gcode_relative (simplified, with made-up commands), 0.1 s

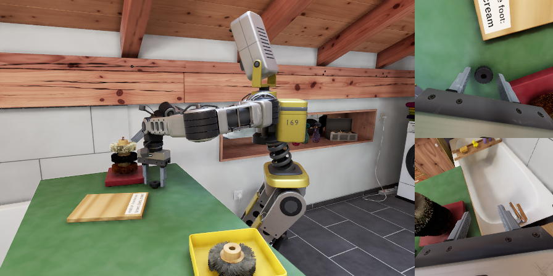R 618 15 118, 69 29 -67, 39 -92 0, 62. L 435 260 23, 0 0 -100, 97 -23 0, 58. Base. Camera 117 1124 374, 14 -97 -20, -99 -14 0

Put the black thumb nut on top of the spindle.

T2 G91 G1 X-0.2 Y-0.1 Z-0.8
